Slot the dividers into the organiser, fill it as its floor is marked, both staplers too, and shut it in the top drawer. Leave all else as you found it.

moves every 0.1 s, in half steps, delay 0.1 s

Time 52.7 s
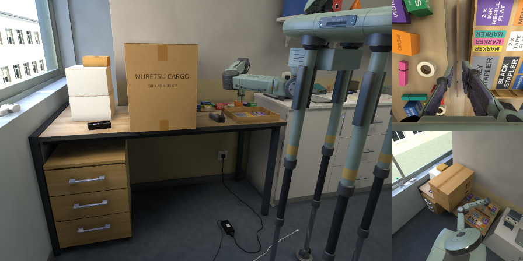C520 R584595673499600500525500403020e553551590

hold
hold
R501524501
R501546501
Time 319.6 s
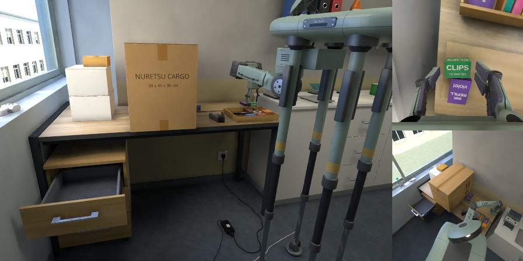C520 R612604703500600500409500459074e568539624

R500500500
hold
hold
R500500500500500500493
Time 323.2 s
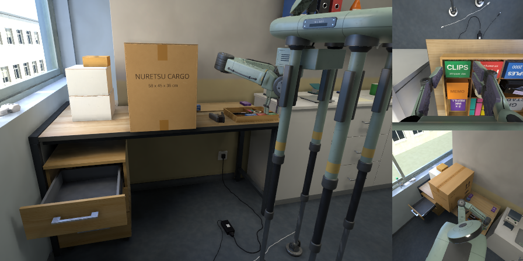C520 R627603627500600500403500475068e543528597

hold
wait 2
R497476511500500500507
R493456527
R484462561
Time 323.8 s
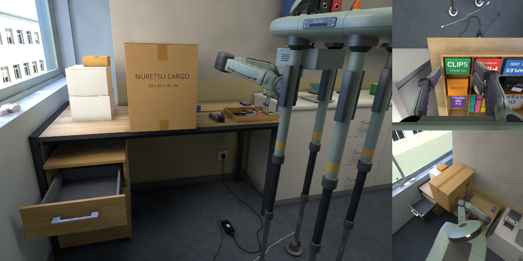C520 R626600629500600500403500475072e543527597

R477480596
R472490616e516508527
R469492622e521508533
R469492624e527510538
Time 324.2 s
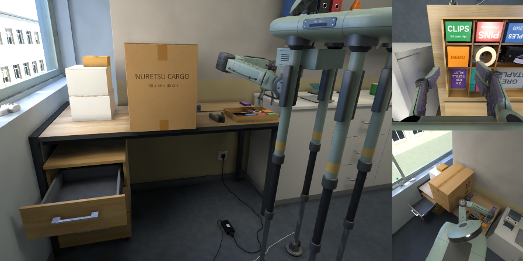C520 R621595649500600499403500475075e545527600

R470494626e534508542
R470496623e538514547
R470494623e542516548
R469494627e552514552
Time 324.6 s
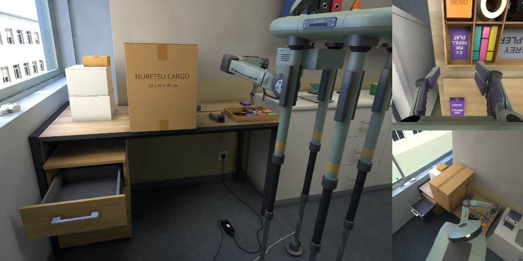C520 R614593680500600499403500475075e555531612

R469494627e562516557
R470494623e571516557
R470498620e582516557
R476508600e581518550
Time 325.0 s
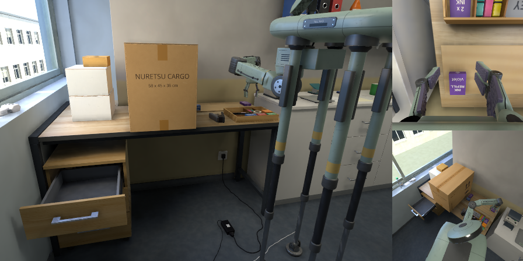C520 R608592703501600499403500475075e566534621

R480518582
R484526561
R490530541
R496520524
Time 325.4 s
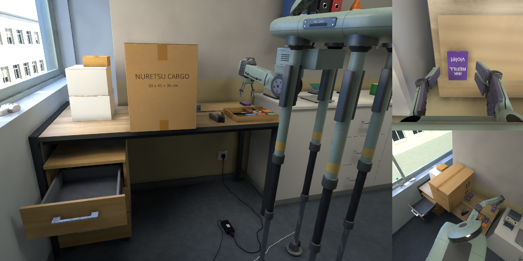C520 R604596719501600499403500475075e583539631

hold
hold
hold
R500524500
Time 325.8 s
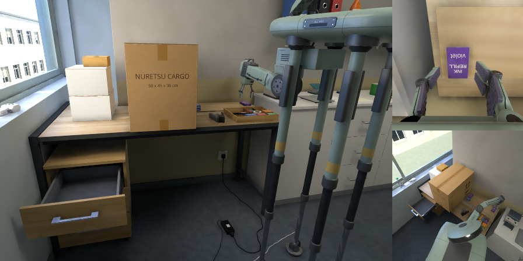C520 R603598721500600500403500475075e586541633

R500548500501500501500
R499552499
R499540499
R500520500
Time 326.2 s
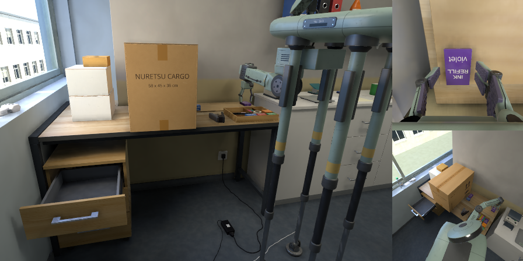C520 R603607721499600500403499475075e585545632

hold
hold
R500500500501500499477
hold
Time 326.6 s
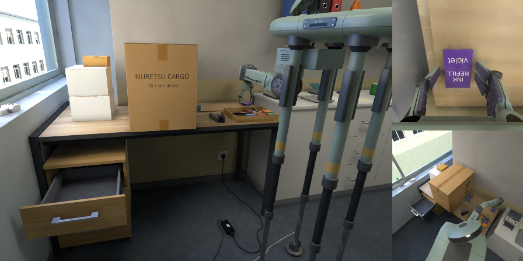C520 R603608721499600500403500475075e584546632

R500500500500500500500
hold
R500500500
hold
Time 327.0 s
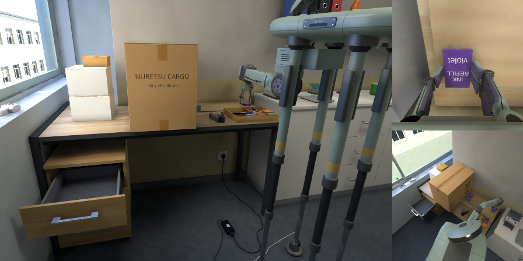C520 R603608721500600501403500475057e584546632

hold
R500500500500500500493
R500496500500500500504
R500474500
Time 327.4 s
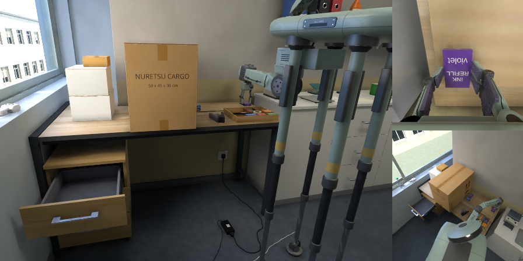C520 R603608721500600501403500475057e584546632

R501450496e500468500
R504440479e477458489
R509446460
R514466435
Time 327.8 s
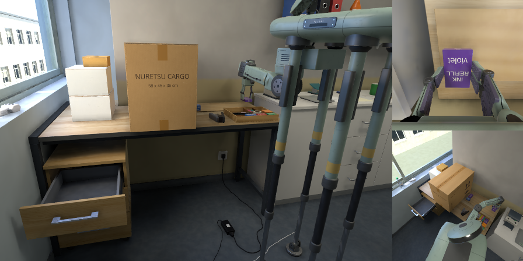C520 R604598718499600501403500475057e582540631

R521482411
R523490401e422474448
R524492397e434474450
R524494400e445480453
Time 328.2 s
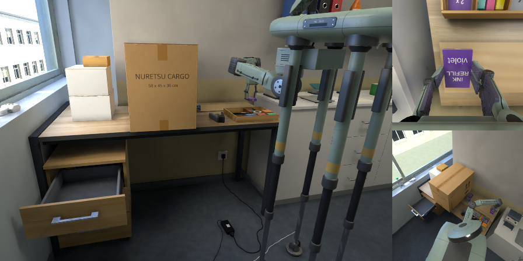C520 R608594699499600502403500475057e565534621

R526494398e451482453
R524494402e459486459
R523496404e465488462
R521502414e470492467
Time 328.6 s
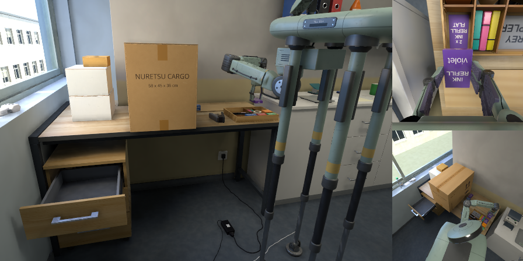C520 R614593675499600502403500475057e552529609

R520512426e477496475
R516520445
R510524459
R506516477
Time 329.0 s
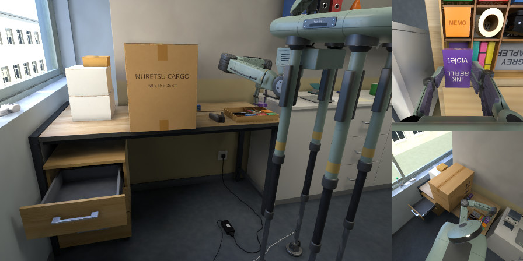C520 R617596662499600501403500475057e548529605

hold
hold
hold
R500512500499502499500
R501524499
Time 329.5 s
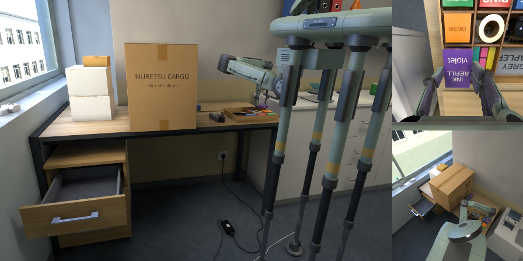C520 R618598661500600501403500475057e547530604

R500528500
R500524500499502501513
R500512500
R500504500500500500500
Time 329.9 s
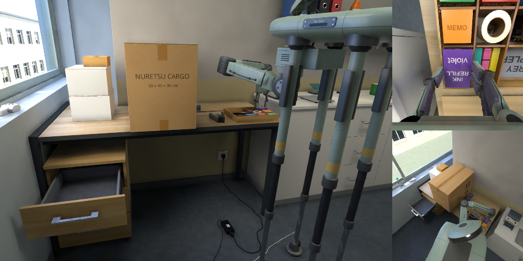C520 R618603661500600500403500476058e547533605

hold
hold
hold
R497474500e499482493
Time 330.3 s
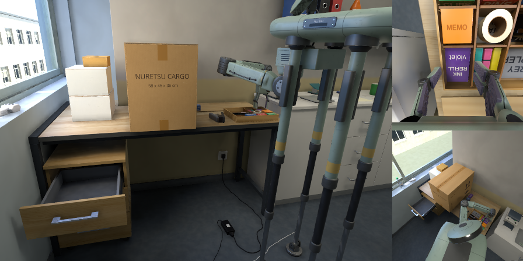C520 R618603661500600500403500476070e547533605

R490450501500500500514e499470487
R465448507
R435462511
R405478518
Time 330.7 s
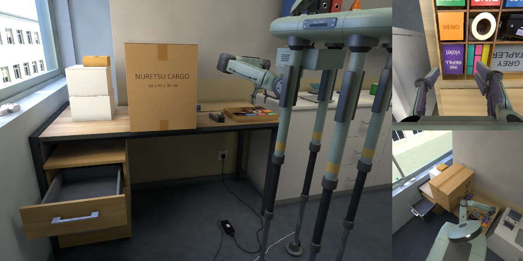C520 R613594662500600500403500476081e546529602

R388490521e465504450
R376494523e466504449
R377496521e472506455
R377496521e477510463
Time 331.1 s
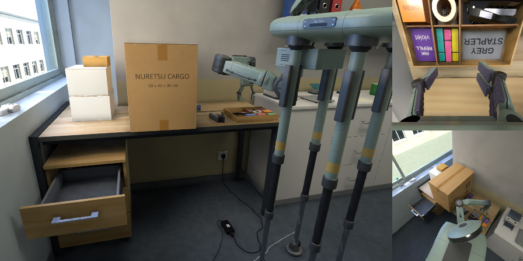C520 R588592666501600500403500476084e539530592

R378496523e482508467
R381496523e489506480
R378496523e492508486
R376496523e494508492
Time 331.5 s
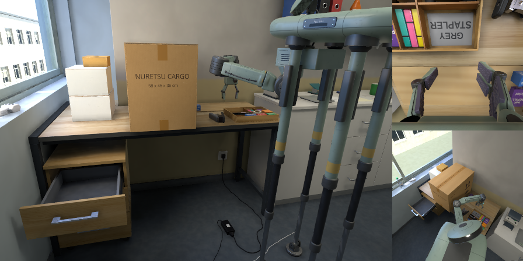C520 R561591671501600499403501476084e535532585

R380494518e497506497
R378494514e500504500
R378494508e501504504
R380494498e500508503
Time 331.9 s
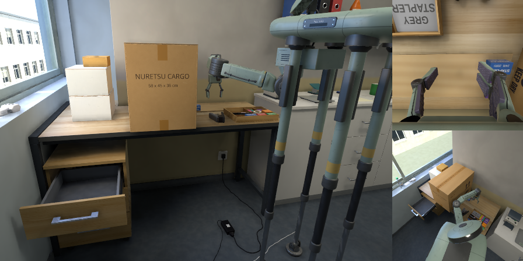C520 R530589674501600499403501476084e534534585

R388498490e500506500
R405508487
R425518490
R446526494
